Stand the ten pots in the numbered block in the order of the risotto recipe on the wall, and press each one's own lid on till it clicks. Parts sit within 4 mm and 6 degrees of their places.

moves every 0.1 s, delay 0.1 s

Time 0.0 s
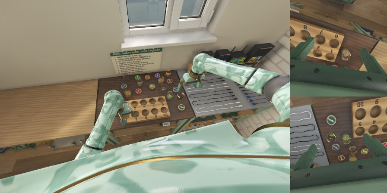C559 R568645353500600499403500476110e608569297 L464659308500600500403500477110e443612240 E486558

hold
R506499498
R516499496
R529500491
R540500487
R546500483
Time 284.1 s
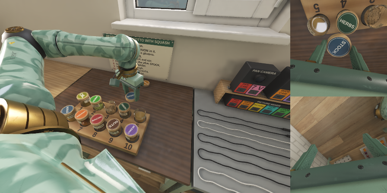C546 R603650120500600500423500564110e584525123 L485591335500600501424499565054e411531333 E540545

L521504471
L514507482
L507506491
hold
L500500499
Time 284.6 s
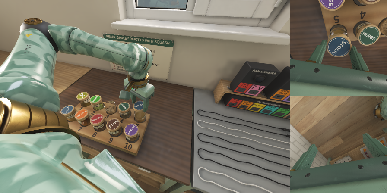C546 R603650120500600500423500564110e584525123 L493593324500600500424500565054e422527338 E540545

hold
L499501499
L499506499
L499513499
L499515500
L500514500
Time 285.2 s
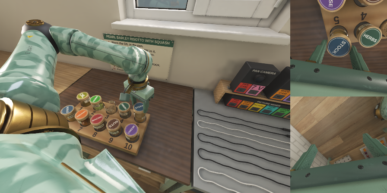C546 R603650120500600500423500564110e584525123 L493596324500600500424500565054e423528338 E540545

L500510500
L500508500
L500507500
L499507500
L499507500
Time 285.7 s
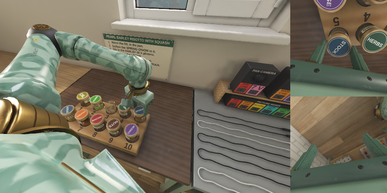C546 R603650120500600500423500564110e584525123 L493602324500600500424500565054e423531339 E540545

L499509500499500500500
L499510500
L499508499
L499504499
L499499499
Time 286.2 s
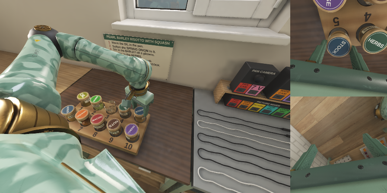C546 R603650120500600500423500564110e585525124 L493602324500600500424500565054e423531339 E540545

L499494499e500494499
L499491499
L500492499
hold
hold
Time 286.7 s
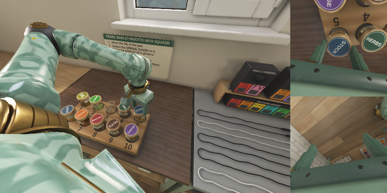C546 R603650120500600500423500564110e584525123 L492600324500600500424500565054e423529339 E540545

L500499500
L500500500
L500503500
L500506500
L499505500
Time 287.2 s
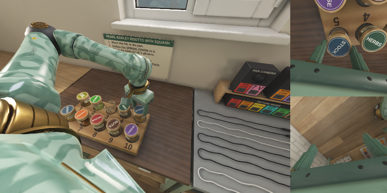C546 R603650120500600500423500564110e584525123 L493600324500600500424500565054e423529339 E540545

L499502500500500500514
hold
hold
L500500500
L500499500
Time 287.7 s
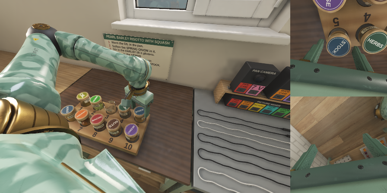C546 R603650120500600500423500564110e584525123 L492602324500600499424501565068e423530339 E540545

L500491502
L500483508501501500500
L501481521501503499500
L503484534502504498500
L503492545503504497500
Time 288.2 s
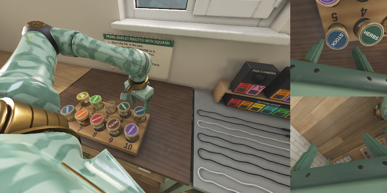C546 R603650120500600500423500564110e584525124 L493596328501600501426500567068e422528338 E540545

L503499551503505497504
L503504552503505497500
L504507552504505497500
L504510551504505497500
L504512551504505497500
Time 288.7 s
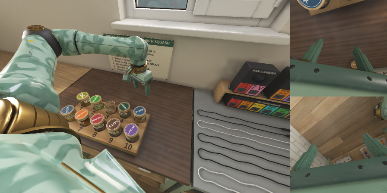C546 R603650120500600500423500564110e584525123 L495596354506600505432501573072e421531338 E540545

L504513551504505497500
L503513551504505497500e515505506
L504513550504505497500
L504513550504505496500
L504514548503505496500
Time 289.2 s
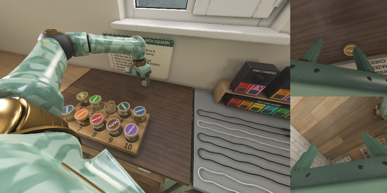C546 R603649120500600500423500564110e584525123 L497602379512599508438501579072e429534341 E540545

L503514544503504497500
L503513533503503498500
L502511522
L501506510
hold
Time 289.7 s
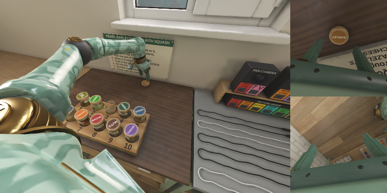C546 R603649120500600500423500564110e584525123 L499610401518598511444501583072e440541344 E540545

L500500500
hold
L500501500
L502506499
L503512497500499501500
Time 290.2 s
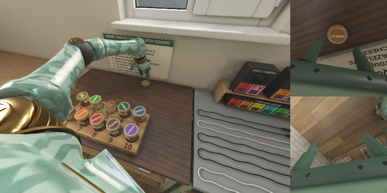C546 R603649120500600500423500564110e584525123 L499610402518598511444500583072e441541344 E540545

L503518497
L502521499501500500500
L500520500
L500515500
L500509500
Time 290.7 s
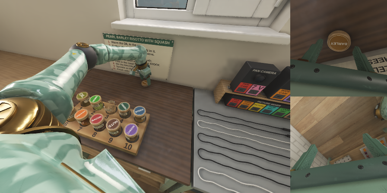C546 R603649120500600500423500564110e584525123 L500619401517598512444500583072e443545344 E540545

L500504499
hold
hold
hold
L500500500500500500468
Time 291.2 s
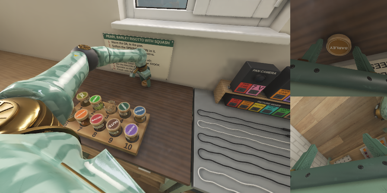C546 R603649120500600500423500564110e584525123 L500622401517598512444500583072e443547344 E540545

hold
hold
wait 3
L499489498500501500500
L496478494499502500500e489487499
L489468485499506500500e476480497
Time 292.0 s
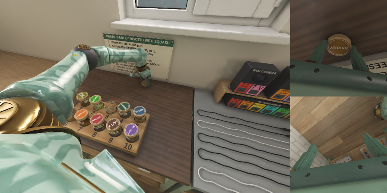C546 R603649120500600500423500564110e584525123 L500622401517598512444500583054e443546344 E540545

L483464476499510500500
L477468468499512500500
L474473462499512500500
L472480459499512500500
L470483457499513500500
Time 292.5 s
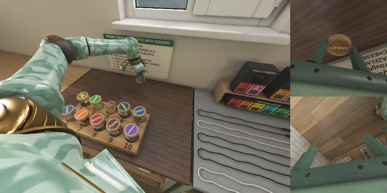C546 R603650120500600500423500564110e584525123 L491604388519598509459500591054e424538340 E540545

L470486456499513500500
L469489455499513501500
L469491456499512501500
L469491456499512500500
L469491455499513500500
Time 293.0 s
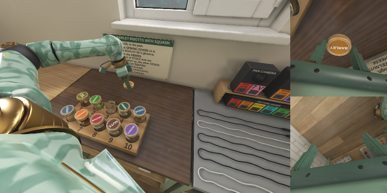C546 R603650120500600500423500564110e584525123 L475597365520598505480500598054e401539326 E540545

L469492456499513500500
Re500500500 L469494457499512501500e472513463
L471495459499511501500
L478498468499508500500
L485501479
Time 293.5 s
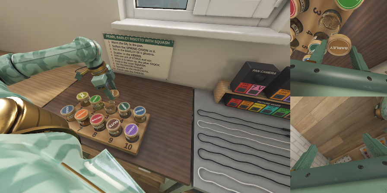C546 R603650120500600500423500564110e584525123 L459593342521598500502500600054e384545307 E540545

L492502490
L497501497
hold
hold
L501506500501500500500
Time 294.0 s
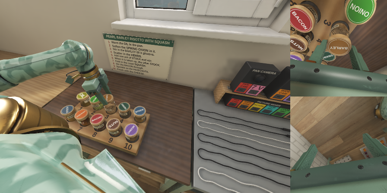C546 R603650120500600500423500564110e584525123 L455593336521598498505501600054e381546301 E540545

L501512500
L500513500
L500512500
L500510500
L500507500e500503500
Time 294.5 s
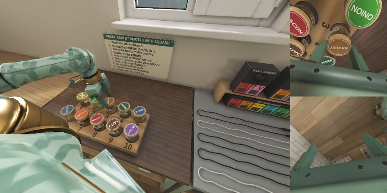C546 R603650120500600500423500564110e584525123 L455599336521598499505500600054e381547301 E540545

L500507500e500504500
Re499500499 L500507500e500503500
L500507500
L500510500
L500511500
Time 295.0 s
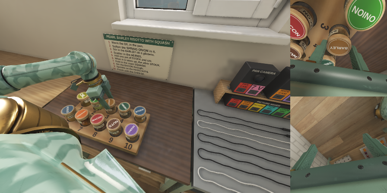C546 R603650120500600500423500564110e584525124 L455602337521598500505499600054e381548301 E540545

L500509500
L500504500
L500499500
L500495500
L500491500
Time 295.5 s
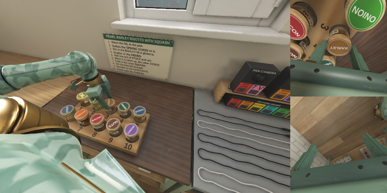C546 R603649120500600500423500564110e584525123 L455601336521598499505500600055e381547300 E540545

hold
hold
hold
L500503500
L500506500
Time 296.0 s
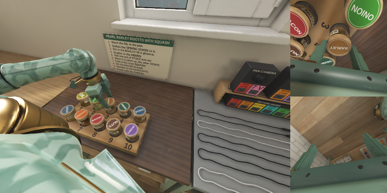C546 R603650120500600500423500564110e584525123 L455600336521598499505500600055e381547301 E540545

L499505500
L499502500500500500514
hold
L500500500
hold
